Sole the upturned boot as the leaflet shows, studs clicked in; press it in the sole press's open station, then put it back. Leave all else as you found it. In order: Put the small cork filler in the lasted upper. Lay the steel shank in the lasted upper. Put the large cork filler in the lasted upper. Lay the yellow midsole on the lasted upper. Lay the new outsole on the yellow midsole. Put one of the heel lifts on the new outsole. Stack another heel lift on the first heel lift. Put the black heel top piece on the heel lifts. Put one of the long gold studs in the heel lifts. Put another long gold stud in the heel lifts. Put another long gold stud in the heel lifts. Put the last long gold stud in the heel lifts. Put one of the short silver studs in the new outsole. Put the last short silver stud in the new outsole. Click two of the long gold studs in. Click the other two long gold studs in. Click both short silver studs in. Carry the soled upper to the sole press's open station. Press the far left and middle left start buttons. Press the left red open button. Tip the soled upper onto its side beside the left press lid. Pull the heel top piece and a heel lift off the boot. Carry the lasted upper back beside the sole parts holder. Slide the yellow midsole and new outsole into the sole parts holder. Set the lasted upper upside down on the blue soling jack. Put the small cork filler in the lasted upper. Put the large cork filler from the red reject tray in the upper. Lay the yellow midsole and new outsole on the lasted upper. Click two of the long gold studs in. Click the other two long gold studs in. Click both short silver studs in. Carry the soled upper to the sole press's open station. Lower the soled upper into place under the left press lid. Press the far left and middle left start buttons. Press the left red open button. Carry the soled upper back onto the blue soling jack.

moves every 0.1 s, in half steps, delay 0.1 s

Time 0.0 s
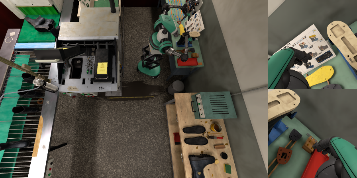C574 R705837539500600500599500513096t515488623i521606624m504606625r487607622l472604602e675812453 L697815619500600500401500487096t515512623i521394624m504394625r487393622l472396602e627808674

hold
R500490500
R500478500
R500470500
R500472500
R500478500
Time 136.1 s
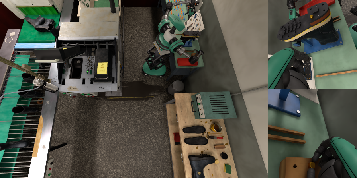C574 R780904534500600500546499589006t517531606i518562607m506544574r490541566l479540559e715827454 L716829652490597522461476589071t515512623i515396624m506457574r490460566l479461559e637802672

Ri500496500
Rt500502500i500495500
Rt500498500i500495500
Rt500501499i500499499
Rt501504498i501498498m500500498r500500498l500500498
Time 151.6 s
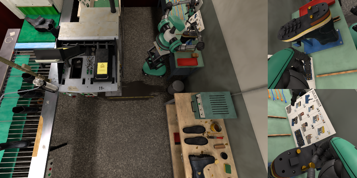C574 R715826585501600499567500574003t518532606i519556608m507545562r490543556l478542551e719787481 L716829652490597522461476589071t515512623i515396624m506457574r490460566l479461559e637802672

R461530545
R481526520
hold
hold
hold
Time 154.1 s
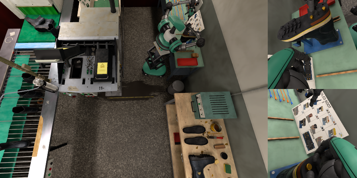C574 R707840593502600502567497574013t517526607i518564608m507544566r490542557l478541552e721786493 L716829652490597522461476589071t515512623i515396624m506457574r490460566l479461559e637802672

Rm499500506r500499507l501499506
Rr500499505
Rr500499503l500499504
Rm500500501r500500502
hold
hold
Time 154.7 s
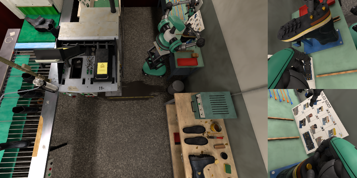C574 R707840593502600502567497574011t517528607i517566608m506543574r490540566l478539560e721785493 L716829652490597522461476589071t515512623i515396624m506457574r490460566l479461559e637802672

R503474497
R510450491500498500500t500499500i500501500e489490478
R532448474500492500500e493506452
R557468454500486500500e498528428
R576494440500482500500
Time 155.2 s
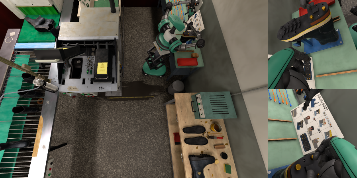C574 R711832590502600502565497576012t517528607i517567608m506543574r490540566l478539560e720785488 L716829652490597522461476589071t515512623i515396624m506457574r490460566l479461559e637802672

R579516432499478502500
R575534431499478502500
R572546434500478500500
R566554436499478497500
R564560437498480499500e477552439
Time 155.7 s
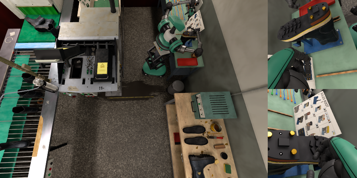C574 R731839573501600502549498587012t517528607i517567608m506543574r490540566l478539560e719801467 L716829652490597522461476589071t515512623i515396624m506457574r490460566l479461559e637802672

R561564438498480499500
R559566439500480500500
R559566439500478500500
R559568439498478499500
R559568439498480499500
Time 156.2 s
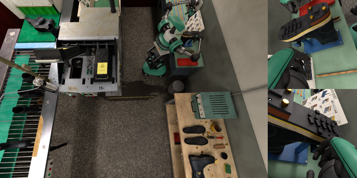C574 R747855557500600502532498595012t517528607i517567608m506543574r490540566l478539560e713814454 L716829652490597522461476589071t515512623i515396624m506457574r490460566l479461559e637802672

R559566439498480499500
R557566439500480500500
R559566437501478498500
R559568437499478497500e502512501
R559566437498480499500
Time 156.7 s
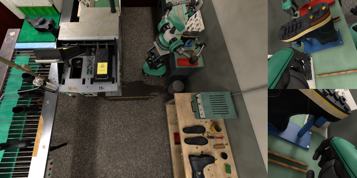C574 R763873542500600502514498599012t517528607i517567608m506543574r490540566l478539560e710821450 L716829652490597522461476589071t515512623i515396624m506457574r490460566l479461559e637802672

R559566439498480499500
R555566442498480499500
R548564450499482497500
R537562461501486498500
R522560477500492500500
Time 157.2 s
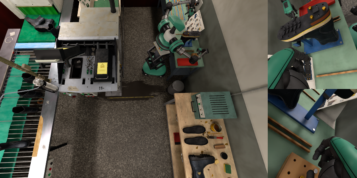C574 R777890528500600501498499600012t517528607i517567608m506543574r490540566l478539560e714825454 L716829652490597522461476589071t515512623i515396624m506457574r490460566l479461559e637802672

R511550489498496499500
R503530497
hold
hold
hold
hold
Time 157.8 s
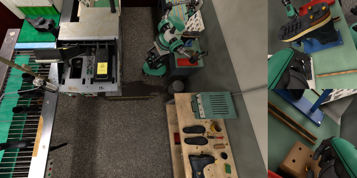C574 R779899526500600500495500600012t517528607i517567608m506543574r490540566l478539560e716828456 L716829652490597522461476589071t515512623i515396624m506457574r490460566l479461559e637802672

hold
R503512497
R508524497
R505530498e507504509
R502526501e507502509
R500514500
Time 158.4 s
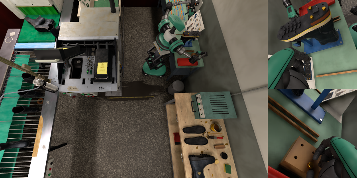C574 R780903525500600500495500600012t517528607i517567608m506543574r490540566l478539560e717829458 L716829652490597522461476589071t515512623i515396624m506457574r490460566l479461559e637802672

R498506499
hold
Rt500503500i500498501
Rt500505500i500496501
Ri500495501
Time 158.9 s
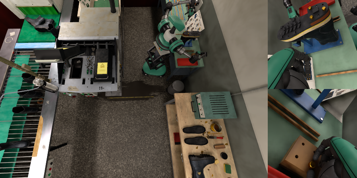C574 R780904525501600500495500600011t517529606i517566607m506543574r490540566l478539560e718830458 L716829652490597522461476589071t515512623i515396624m506457574r490460566l479461559e637802672

Ri500495500
Ri500495500
Rt500501500i500495500
Rt500502500
Rt500501500i500500501
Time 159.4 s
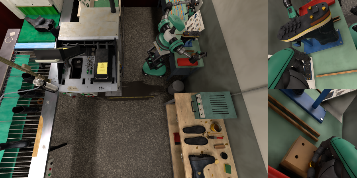C574 R780904526501600500495500600004t517533607i518560608m506543574r490540566l478539560e718830458 L716829652490597522461476589071t515512623i515396624m506457574r490460566l479461559e637802672

Rt500501499i500499499r500500499l501500499
Rt501503498i501496498m500500497r500500497l501500497
hold
Rt501504498i501495498m500500497r500500497l501500497
Rt500504498m500500497r500500497l501500497
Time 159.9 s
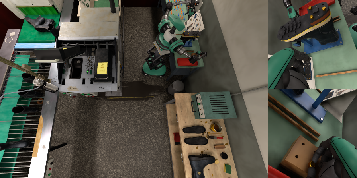C574 R780904525501600500495500600002t518534606i519559607m506543571r490540563l479539557e718830458 L716829652490597522461476589071t515512623i515396624m506457574r490460566l479461559e637802672

Rm500500497
Rm500500497r500500497l500500498
Ri501495499m500500497r500500497l500500498
R500494500
R500480500t501504499m500500497r500501497l500501498
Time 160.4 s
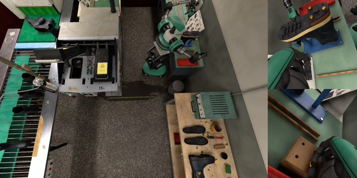C574 R780904525501600500495500600002t517534606i519558607m506543567r490540559l479539554e718830458 L716829652490597522461476589071t515512623i515396624m506457574r490460566l479461559e637802672

R500470500i500496498m500500497
R500466500t501502500i500497499m500501498
R500466500t500501499i500498499m500501501r499501501l500501501
R500466500502500501500m500500502
R500462500t500502499m500500503r500501502l500500502
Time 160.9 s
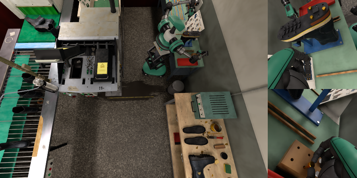C574 R780897525501600500495500600003t518534606i518558608m506544565r490541558l479540552e717828457 L716829652490597522461476589071t515512623i515396624m506457574r490460566l479461559e637802672

R497456501
R487444512
R469434529
R453428544e485476483
R443428552e486474486
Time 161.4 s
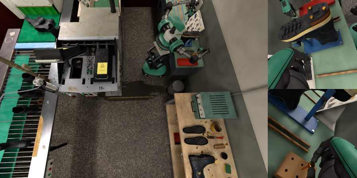C574 R776884529500600501495499600003t518534606i518559608m506544567r490542559l478540554e715825454 L716829652490597522461476589071t515512623i515396624m506457574r490460566l479461559e637802672

R437428557m500500501r500499501
R437428557
R437430557
R437428557
R437428557
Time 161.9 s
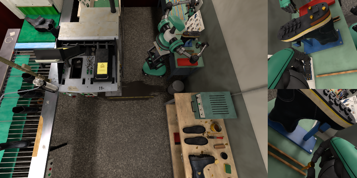C574 R760865543501600501495500600003t518533606i518559608m506544568r490541560l478540554e712820452 L716829652490597522461476589071t515512623i515396624m506457574r490460566l479461559e637802672

R437428557
R437428557e512470518 Le500502500
R437428557e513464522
R437428557
R437428557
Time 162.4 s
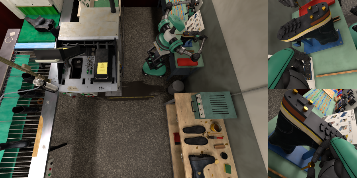C574 R743847557501600500495500600003t518533606i518559608m506544568r490541560l478540554e714813455 L716829652490597522461476589071t515512623i515396624m506457574r490460566l479461559e637802672

R434434558
R433438560
R428444562e515456543
R423452564e513452548
R420468565e512454552
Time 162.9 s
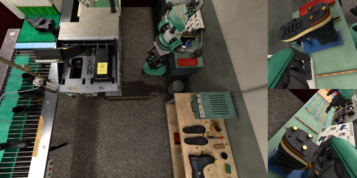C574 R725831572500600500495500600003t518533606i518559608m506544568r490541560l478540554e719803465 L716829652490597522461476589071t515512623i515396624m506457574r490460566l479461559e637802672

R418484564e511458554
R431504554
R453522537
R476526516
R491512505
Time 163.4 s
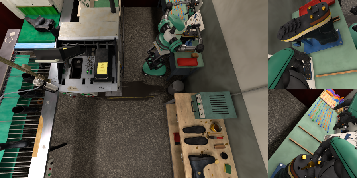C574 R708831586500600500495500600003t518533606i518559608m506544568r490541560l478540554e721794477 L716829652490597522461476589071t515512623i515396624m506457574r490460566l479461559e637802672

R498502499
hold
hold
R499502502501500498500
R501506503
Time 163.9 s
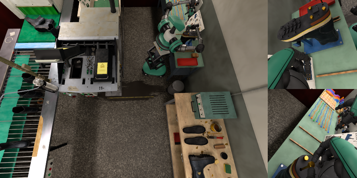C574 R708832586500600501495500600003t518533606i518559608m506544568r490541560l478540554e722794478 L716829652490597522461476589071t515512623i515396624m506457574r490460566l479461559e637802672

R499510502501500498500
R500514500
R499520497
R499526497
R498530499
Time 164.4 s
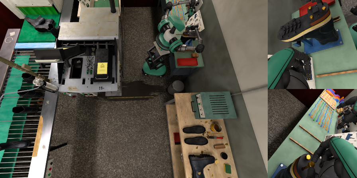C574 R708836586501600501495499600003t518533606i518559608m506544568r490541560l478540554e722795478 L716829652490597522461476589071t515512623i515396624m506457574r490460566l479461559e637802672

R498530499t500501500
R500520500i500499500
Rt500499500i500501500
Ri500502500
Rt500498500i500502500
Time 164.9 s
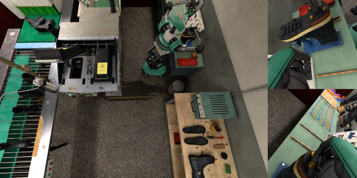C574 R708841586501600501495499600004t518533607i518559608m506544568r490541560l478540554e723797477 L716829652490597522461476589071t515512623i515396624m506457574r490460566l479461559e637802672

Rt500497500i500503500
Rt500495500i499505500m500500501r500500501l500500501
Rt500497500m500500503r500500502l500500502
Rm500499505r500499503
Rr500499503l500500502
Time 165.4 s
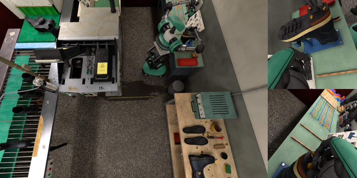C574 R708841586501600501495499600011t518528607i517565608m506544570r490541561l478540555e723797477 L716829652490597522461476589071t515512623i515396624m506457574r490460566l479461559e637802672

Rm500500503r500499503
Rl500500502
Rr500500502
Rm500500501l501499502
Rl501499502
hold
R500494500e496492499
R503472497e492486499
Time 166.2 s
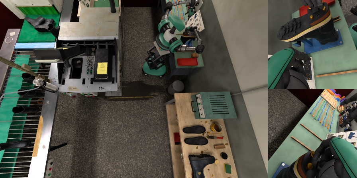C574 R708841586501600501495499600011t518528607i517566608m506543574r490540566l479539560e723797477 L716829652490597522461476589071t515512623i515396624m506457574r490460566l479461559e637802672

R511448489500502500500t500499500i500501500
R536450469500510500500
R565470450500516500500
R583500436500520500500
R587522433500524500500e480534442
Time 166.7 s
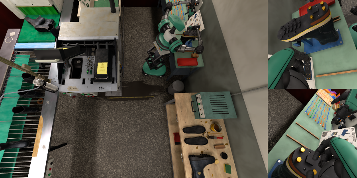C574 R715832581501600501501499600013t518527607i517566608m506543574r490540566l479539560e720797472 L716829652490597522461476589071t515512623i515396624m506457574r490460566l479461559e637802672

R585542437498524499500e478532446
R580554444498524499500e481534456
R579564447498522499500e483536461
R578568451500522500500
R575570452500522500500
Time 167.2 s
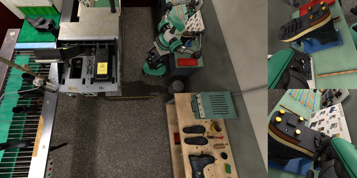C574 R737843565501600501522499598013t518527607i517567608m506543574r490540566l479539560e715807459 L716829652490597522461476589071t515512623i515396624m506457574r490460566l479461559e637802672

R573572452500522500500
R575572452498522499500
R574572454498524499500
R574572454500524500500
R573572452501522498500
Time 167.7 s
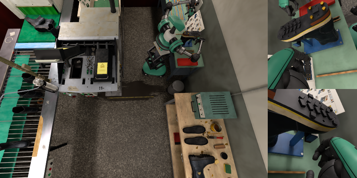C574 R757861553500600500541500591013t518527607i517567608m506543574r490540566l479539560e713815453 L716829652490597522461476589071t515512623i515396624m506457574r490460566l479461559e637802672

R574572450501522498500
R573572452498522499500e504510501
R575574452498522499500e511508511
R573572456499522497500
R563570460501520498500
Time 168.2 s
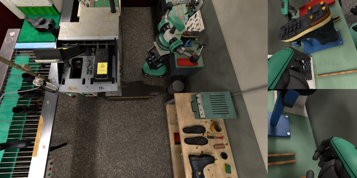C574 R776880541500600500558500582013t518527607i517567608m506543574r490540566l479539560e713819453 L716829652490597522461476589071t515512623i515396624m506457574r490460566l479461559e637802672

R549568468500516500500
R530562480500510500500
R514554491
R505532498
hold
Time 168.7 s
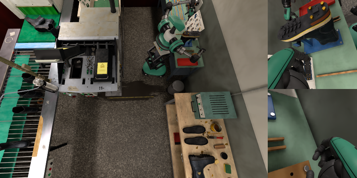C574 R787897534500600500567500574013t518527607i517567608m506543574r490540566l479539560e716823457 L716829652490597522461476589071t515512623i515396624m506457574r490460566l479461559e637802672

hold
hold
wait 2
R501512498
R503524497500502500500
R501532498
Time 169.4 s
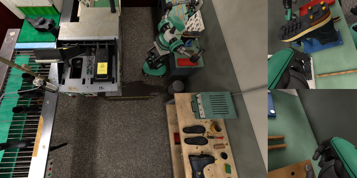C574 R788900534500600500567500574013t518527607i517567608m506543574r490540566l479539560e717825457 L716829652490597522461476589071t515512623i515396624m506457574r490460566l479461559e637802672

R500526500
R500516500
R500506500e503494503
hold
Rt500503500i500498501
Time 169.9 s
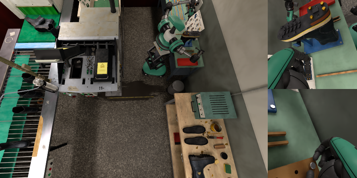C574 R788904534501600500568499574012t518527606i518566607m506543574r490540566l479539560e718825458 L716829652490597522461476589071t515512623i515396624m506457574r490460566l479461559e637802672

Rt500505500i500496501
R499504497
Ri501495500
Rt500502500i501495500
Rt500502500
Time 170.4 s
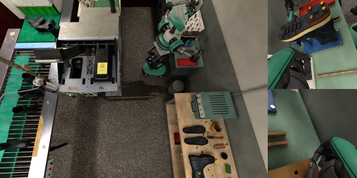C574 R788904534501600500568499574006t518532606i518562607m506543574r490540566l479539560e718825458 L716829652490597522461476589071t515512623i515396624m506457574r490460566l479461559e637802672

Rt500502500i500496501
Rt500499499i500499500
Rt500501498i500498498m500500498r500501498l500500498
Rt501504497i501496497m500500497r500500497
Rm500500497l501500497
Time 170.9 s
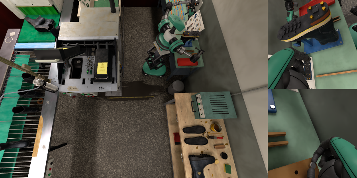C574 R788904534501600500568499574004t518532606i519559607m506543574r490540566l479539559e718825458 L716829652490597522461476589071t515512623i515396624m506457574r490460566l479461559e637802672

Rt500504499i500496499m500500497r500500497
Rm500500497r500500497l501501497
Rm500500497
Ri501495499m500500497r499500497l500500498
Rm500500497l500500498
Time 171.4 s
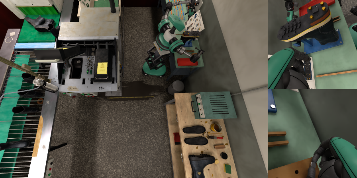C574 R788904534501600500568499574002t518534606i518559607m506544569r491540561l479540555e718825458 L716829652490597522461476589071t515512623i515396624m506457574r490460566l479461559e637802672

R499494497m500500497r500501497l500500498
R499482497
R500464500m500501497r500501498l500501498
R499452502
R495438513
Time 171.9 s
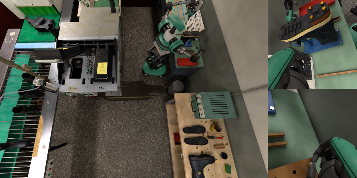C574 R788901534500600500568500574002t518534606i519558608m506544564r491541557l479540552e717824457 L716829652490597522461476589071t515512623i515396624m506457574r490460566l479461559e637802672

R490422526m500501499r499501499l500501499
R484410541
R480404550e503466508
R478402556r500502499
R476400555
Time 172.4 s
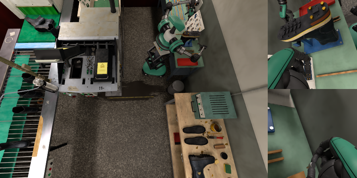C574 R785881541501600500568499574003t518534606i519558608m506545562r490542556l478542551e717819457 L716829652490597522461476589071t515512623i515396624m506457574r490460566l479461559e637802672

R476404555
R478402556
R478404556e512458530
R477404558e512456535
R473408562e513456542
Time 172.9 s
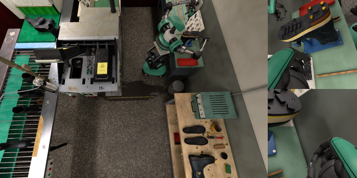C574 R779856555500600500568500574003t518534606i519558608m506545562r490543555l478542551e719810463 L716829652490597522461476589071t515512623i515396624m506457574r490460566l479461559e637802672

R469418572e516458552
R467432584e516458558
R461452592e516462567
R458476600e515468571
R458498601e515476575
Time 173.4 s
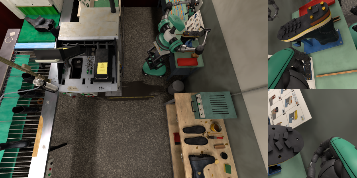C574 R770837575500600500568500574003t518534606i519558608m506545562r490543555l478542551e723799477 L716829652490597522461476589071t515512623i515396624m506457574r490460566l479461559e637802672

R458512601e513480581
R456518599
R465528578
R477534551501498498500
R490528524
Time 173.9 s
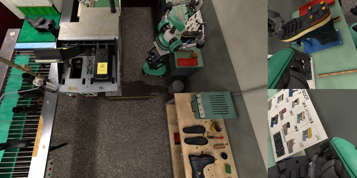C574 R759840599500600499568500574003t518534606i519558608m506545562r490543555l478542551e726795497 L716829652490597522461476589071t515512623i515396624m506457574r490460566l479461559e637802672

hold
hold
hold
hold
R500500500
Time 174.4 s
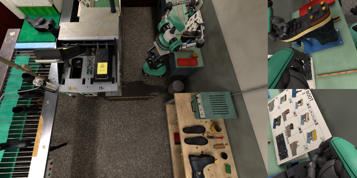C574 R758844603501600500567500574003t518534606i519558608m506545562r490543555l478542551e727796499 L716829652490597522461476589071t515512623i515396624m506457574r490460566l479461559e637802672

Ri501495497
R500500500503500499500
R499502502
R497506501503500499500
R497510501503500499500
R500512500
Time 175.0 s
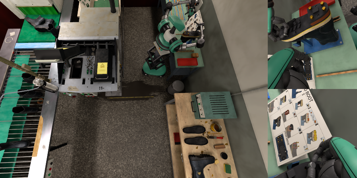C574 R758845603502600502567498574003t518534606i519558607m506545562r490543555l478542551e727796499 L716829652490597522461476589071t515512623i515396624m506457574r490460566l479461559e637802672

R501516498
R498514499t500501499i500497498
Rt501500500i500499500
Rt500499500i500501500
Rt500498500i500502500
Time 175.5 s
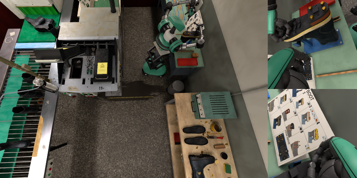C574 R758848603502600502567497574004t518533606i518559608m506545562r490543555l478542551e728797498 L716829652490597522461476589071t515512623i515396624m506457574r490460566l479461559e637802672

Rt499497500i500502500
Rt500497500i500503500
Rt500496500i500505500m500499504r500498504l500499503
Rt500498500i499504500m500498507r500499503
Ri499503500m500499508r500498507l501498506
